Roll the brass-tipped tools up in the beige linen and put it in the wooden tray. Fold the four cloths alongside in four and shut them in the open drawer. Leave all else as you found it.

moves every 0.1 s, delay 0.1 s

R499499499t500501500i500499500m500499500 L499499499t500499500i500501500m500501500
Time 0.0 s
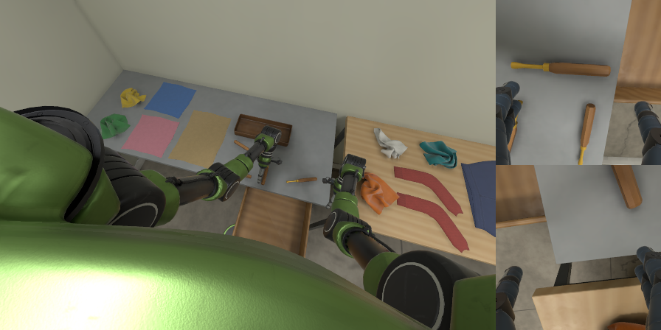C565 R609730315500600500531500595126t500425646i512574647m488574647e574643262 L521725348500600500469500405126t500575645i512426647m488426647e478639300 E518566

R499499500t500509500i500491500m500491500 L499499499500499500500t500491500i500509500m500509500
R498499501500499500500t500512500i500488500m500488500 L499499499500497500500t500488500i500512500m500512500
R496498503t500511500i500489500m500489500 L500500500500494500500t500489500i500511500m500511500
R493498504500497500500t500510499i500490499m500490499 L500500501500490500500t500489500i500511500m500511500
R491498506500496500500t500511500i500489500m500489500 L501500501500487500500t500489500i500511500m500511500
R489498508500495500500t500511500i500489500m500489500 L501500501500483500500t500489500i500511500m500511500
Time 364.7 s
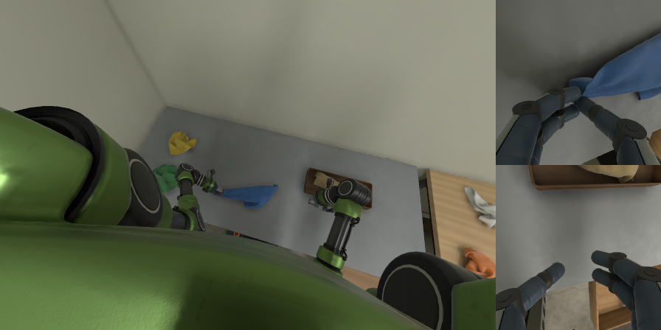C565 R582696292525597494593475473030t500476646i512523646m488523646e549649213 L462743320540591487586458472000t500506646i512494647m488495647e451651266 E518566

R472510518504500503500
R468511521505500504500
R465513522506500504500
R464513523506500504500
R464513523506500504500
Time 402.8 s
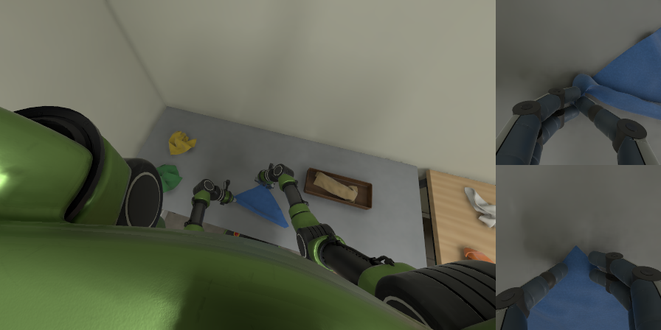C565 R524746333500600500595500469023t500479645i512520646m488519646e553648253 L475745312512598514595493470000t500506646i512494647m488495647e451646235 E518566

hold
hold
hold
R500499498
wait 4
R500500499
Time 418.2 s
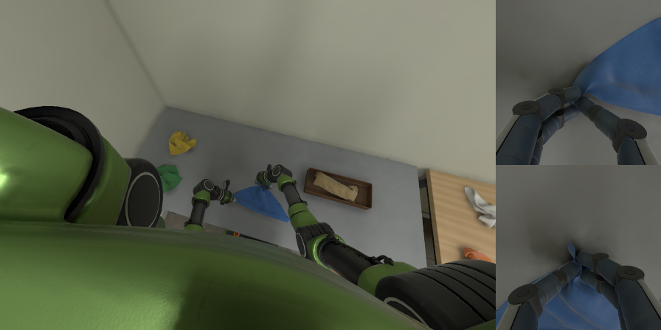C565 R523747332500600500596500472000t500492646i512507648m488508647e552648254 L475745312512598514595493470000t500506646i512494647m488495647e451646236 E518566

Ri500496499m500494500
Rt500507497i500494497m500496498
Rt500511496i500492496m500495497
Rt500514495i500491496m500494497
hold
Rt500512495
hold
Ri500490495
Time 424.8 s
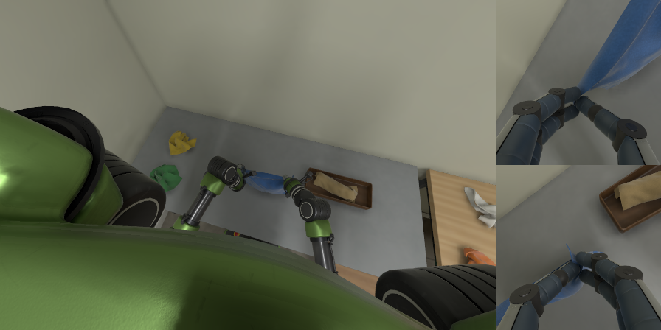C565 R549685317515584551575524438000t500493646i512506648m488507647e559642191 L495687329518578560528554421000t500506646i512494647m488495647e434645237 E518566

R505476498509504499500 L507473508509509505500
R504479498508503500500 L506476507508509504500
R503484498506503500500 L504482505506507503500
R502489498504502500500 L503487504504505502500
R501494499
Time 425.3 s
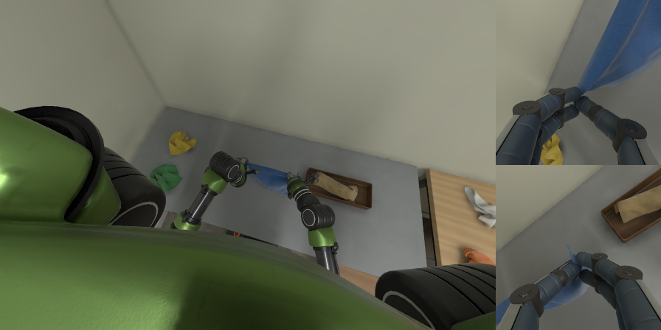C565 R551675316519577560571531437000t500493646i512506648m488507647e560639185 L497675333522571567514566426000t500506646i512494647m488495647e434646241 E518566

L501496501
hold
hold
hold
hold
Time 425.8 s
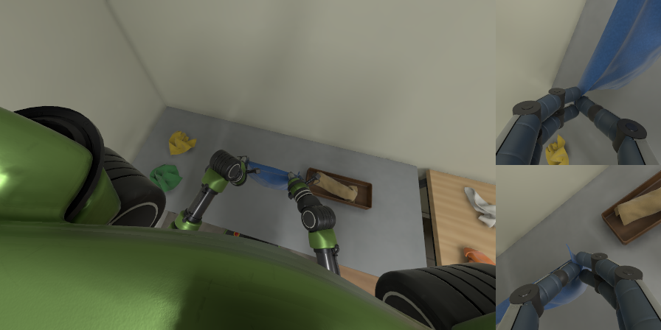C565 R552674316520577561571532437000t500493646i512506648m488507647e561639185 L498674333522571567512566426000t500506646i512494647m488495647e435646242 E518566

hold
hold
hold
R500500500
hold
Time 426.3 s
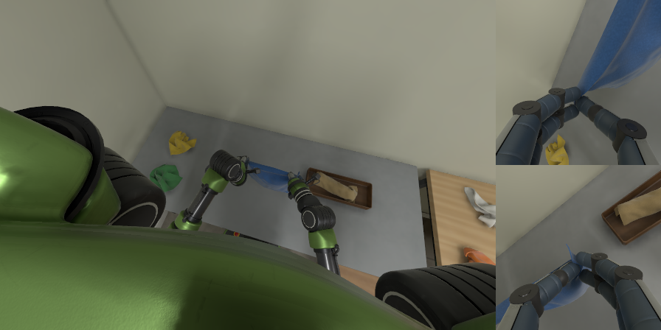C565 R552674316520577561571532437000t500493646i512506648m488507647e561639185 L498674333522571567512566426000t500506646i512494647m488495647e435646242 E518566

hold
hold
hold
hold
hold
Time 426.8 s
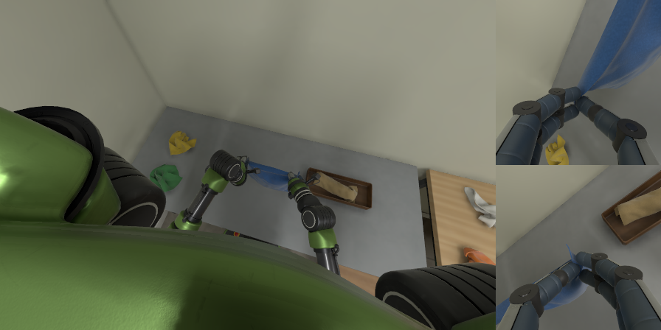C565 R552674316520577561571532437000t500493646i512506648m488507647e560639185 L498674333522571567512566426000t500506646i512494647m488495647e435646241 E518566

hold
hold
hold
hold
hold
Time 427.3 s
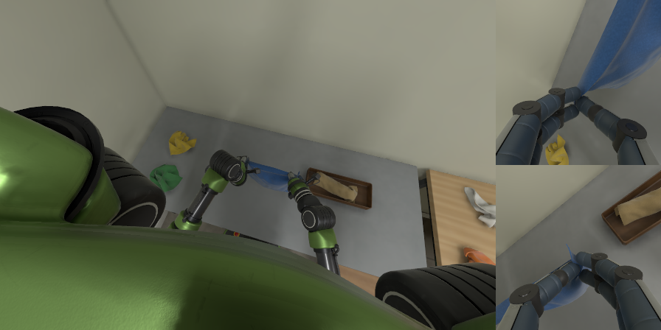C565 R552674316520577561571532437000t500493646i512506648m488507647e560639185 L498674333522571567512566426000t500506646i512494647m488495647e435646241 E518566

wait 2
R501500502 L500500502
R502500504 L500500504
R504500508 L501500509
R506500512 L502500513
R508501516 L503501518500500501500
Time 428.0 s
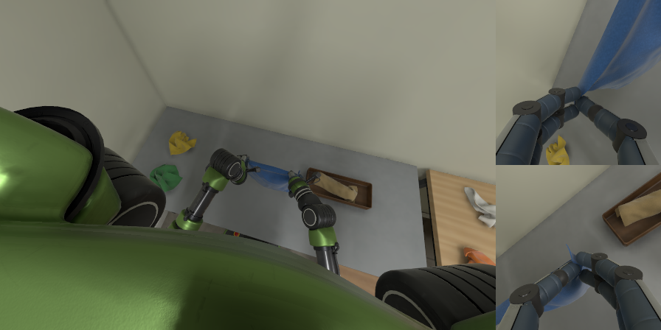C565 R553674318520577561571532437000t500493646i512506648m488507647e559640187 L498674336522571567512566426000t500506646i512494647m488495647e436647243 E518566

R509501519 L503502521
R510502521 L504503523
R510503521 L504503523
R510504521 L504504523500499500500
R509505520 L503505522
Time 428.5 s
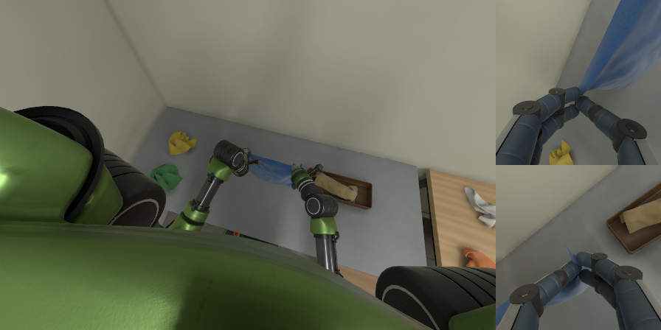C565 R556675326519577561571532437000t500493646i512506648m488507647e556643193 L500675344522571567511566426000t500506646i512494647m488495647e441649249 E518566

R509506520 L504507521
R509509519 L503509520
R508510517 L503510518
R507509514 L502509516
R506507510 L501507512
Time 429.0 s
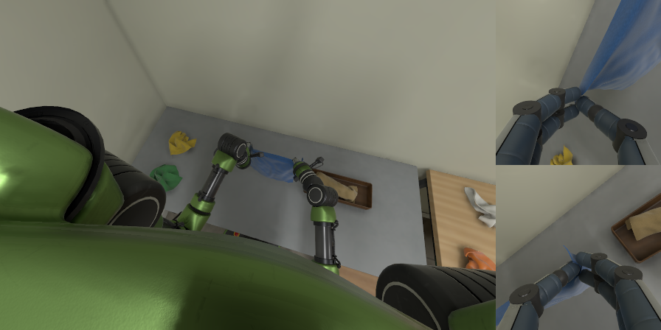C565 R559679335519577561571532437000t500493647i512506648m488507647e554647203 L502679353522571567512566426000t500506646i512494647m488495647e447650256 E518566

R505505507 L500505507
R503503503500501499500 L499502503
R502501500 L498501501
Ri500491496
hold
